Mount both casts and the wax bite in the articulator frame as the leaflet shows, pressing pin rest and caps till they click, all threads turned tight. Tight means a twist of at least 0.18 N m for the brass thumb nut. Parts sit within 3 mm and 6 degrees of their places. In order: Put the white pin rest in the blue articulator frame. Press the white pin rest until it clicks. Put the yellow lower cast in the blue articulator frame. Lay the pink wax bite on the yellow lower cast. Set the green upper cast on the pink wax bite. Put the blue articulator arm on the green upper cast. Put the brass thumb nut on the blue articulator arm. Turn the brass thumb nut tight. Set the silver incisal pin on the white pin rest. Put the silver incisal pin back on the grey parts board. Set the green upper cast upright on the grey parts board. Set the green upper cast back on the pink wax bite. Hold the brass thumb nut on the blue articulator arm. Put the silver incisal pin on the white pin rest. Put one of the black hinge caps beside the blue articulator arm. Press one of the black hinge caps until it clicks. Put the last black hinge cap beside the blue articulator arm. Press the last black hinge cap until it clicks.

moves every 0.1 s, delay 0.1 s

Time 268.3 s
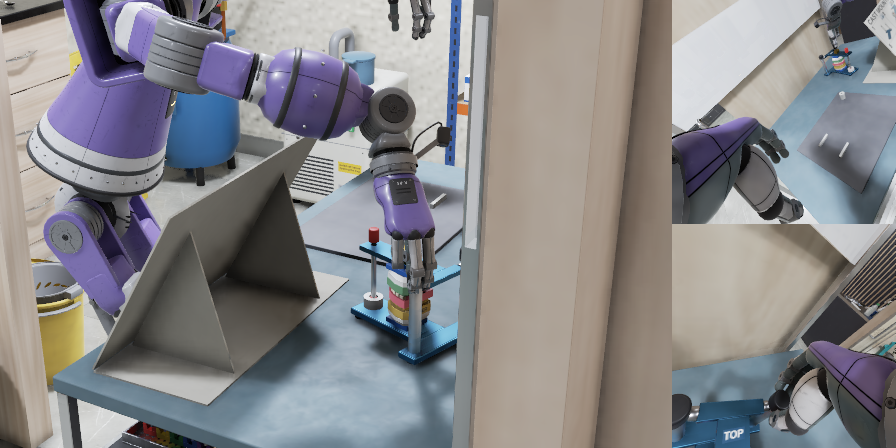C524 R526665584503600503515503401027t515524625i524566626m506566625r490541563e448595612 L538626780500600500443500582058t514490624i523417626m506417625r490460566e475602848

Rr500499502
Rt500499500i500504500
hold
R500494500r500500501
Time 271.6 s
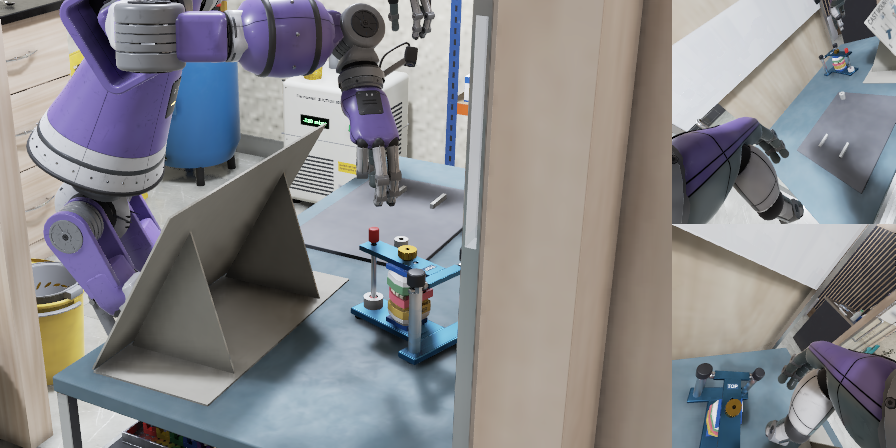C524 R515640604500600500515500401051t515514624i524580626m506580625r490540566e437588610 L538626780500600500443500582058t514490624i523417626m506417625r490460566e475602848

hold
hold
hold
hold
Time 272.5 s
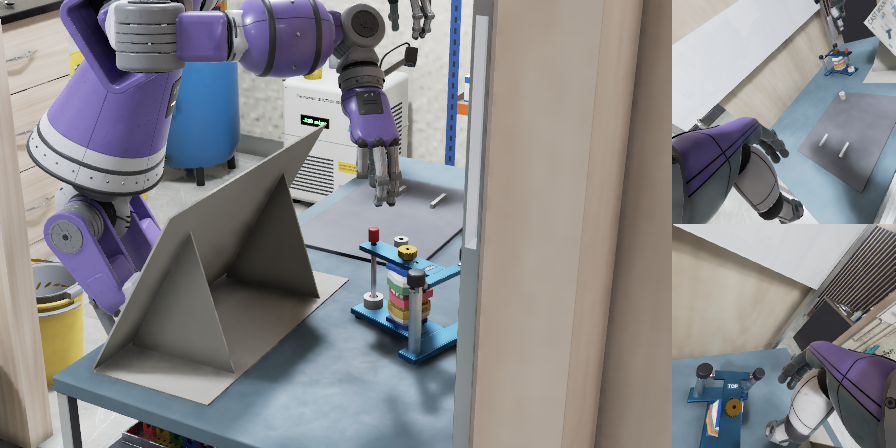C524 R515640604500600500515500401051t515514624i524580626m506580625r490540566e437588610 L538626780500600500443500582058t514490624i523417626m506417625r490460566e475602848

hold
hold
hold
hold
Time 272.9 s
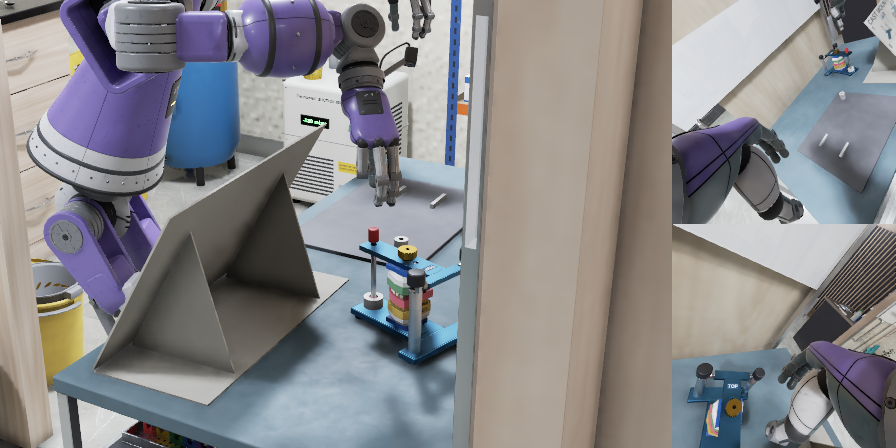C524 R515640604500600500515500401051t515514624i524580626m506580625r490540566e437587610 L538626780500600500443500582058t514490624i523417626m506417625r490460566e475602848

hold
hold
hold
hold
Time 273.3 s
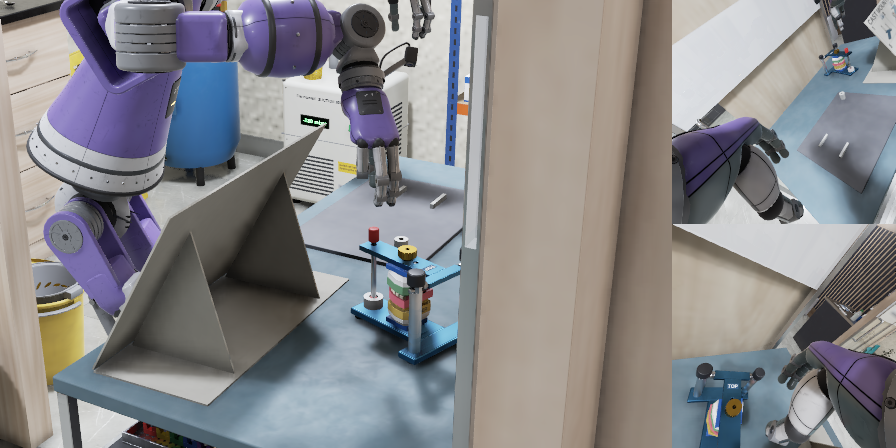C524 R515640604500600500515500401051t515514624i524580626m506580625r490540566e437588610 L538626780500600500443500582058t514490624i523417626m506417625r490460566e475602848

hold
hold
hold
hold
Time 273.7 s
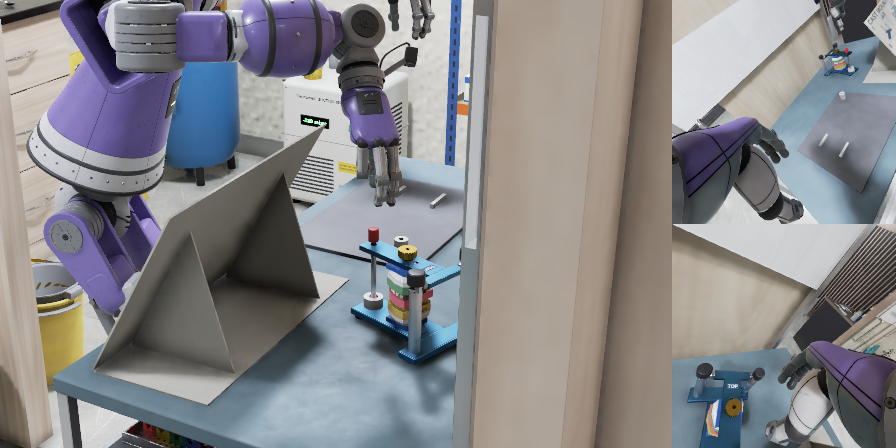C524 R515640604500600500515500401051t515514624i524580626m506580625r490540566e437588610 L538626780500600500443500582058t514490624i523417626m506417625r490460566e475602848

done
